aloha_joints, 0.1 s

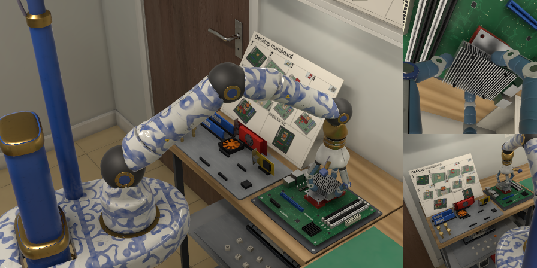R joints 10 47 4 75 -3 59 -111, 618 -76 62, 0 1 -100, -25 97 1, 60, tips 0 -33 146, 35 21 146, -35 21 146. Torso joints 537. Base. Camera -156 -1246 1212, 27 77 -57, 94 -35 -4
[0.182, 0.812, 0.071, 1.313, -0.049, 1.022, -1.934, 0.42, 0.000, -0.033, 0.146, 0.035, 0.021, 0.146, -0.035, 0.021, 0.146, 0.537, 0.000, 0.000, 0.000]

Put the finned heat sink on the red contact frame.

[0.183, 0.815, 0.072, 1.315, -0.049, 1.016, -1.934, 0.32, 0.000, -0.026, 0.144, 0.005, 0.014, 0.136, -0.005, 0.015, 0.136, 0.537, 0.000, 0.000, 0.000]
